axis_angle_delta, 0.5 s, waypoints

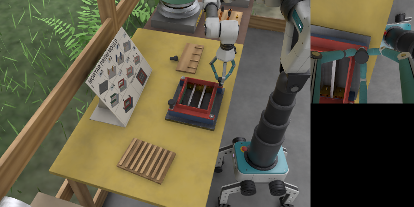R 290 -87 100, 0 0 -100, -81 58 0, 24, tips 0 -20 198, 16 8 198, -14 11 199. Base. Camera 536 1020 1166, 5 -67 -74, -100 -3 -4

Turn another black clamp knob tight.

position: 0.1 0.0 0.0; rotation: 0.07 -0.06 -1.00 0.7; gripper: 3.0; thumb: 0.0 -0.3 0.0; index: 0.3 0.2 0.0; middle: -0.3 0.2 0.0
base: 0.0 0.0 0.0
